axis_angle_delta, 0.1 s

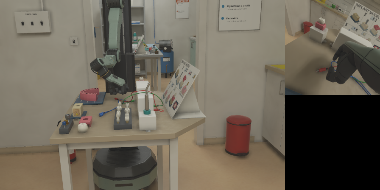R 465 6 40, -21 0 -98, 3 100 0, 16, tips 22 32 129, 23 81 131, 8 52 89, -13 48 80. Base. Camera 2355 93 550, -96 4 -26, 5 100 -3

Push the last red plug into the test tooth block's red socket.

position: -0.5 -0.4 -0.4; rotation: 0.00 0.01 1.00 0.5; gripper: 1.6; thumb: 0.0 0.0 0.0; index: 0.0 0.0 0.0; middle: 0.0 0.0 0.0; ring: 0.0 0.0 0.0
